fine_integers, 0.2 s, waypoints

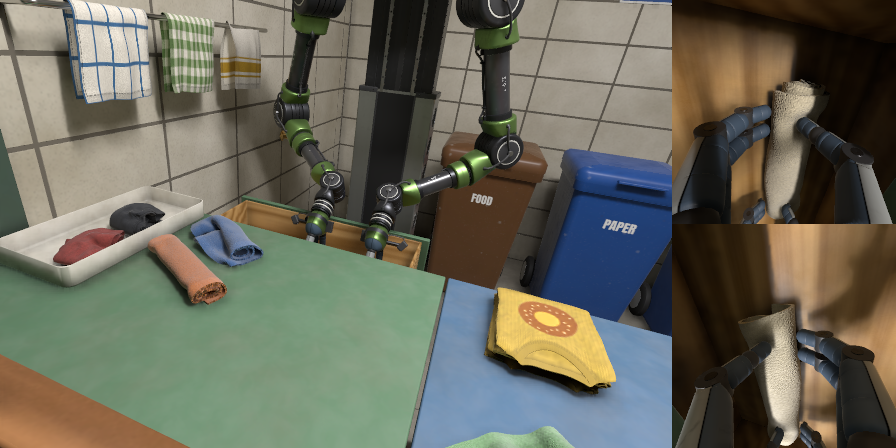R 313 -100 699, 32 0 -95, -95 0 -32, 28, tips 0 -23 146, 12 22 147, -12 22 146. L 316 75 699, 32 0 -95, 95 0 32, 28, tips 0 23 146, 12 -22 147, -12 -23 146. Base. Camera 1179 264 1273, -86 -29 -43, -36 93 8
31267,-9962,69891,-20453,20490,-3324,2801,0,-2275,14561,1151,2225,14650,-1152,2246,14639,31557,7503,69929,20505,20423,3353,2813,0,2260,14559,1152,-2243,14657,-1151,-2284,14633,0,0,0

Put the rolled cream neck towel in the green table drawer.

30144,-9959,72146,-20779,20805,-2844,2800,0,-2261,14570,1152,2190,14658,-1152,2184,14641,30534,7495,72184,20791,20719,2798,2741,0,2253,14569,1151,-2173,14646,-1151,-2122,14635,-2,0,0
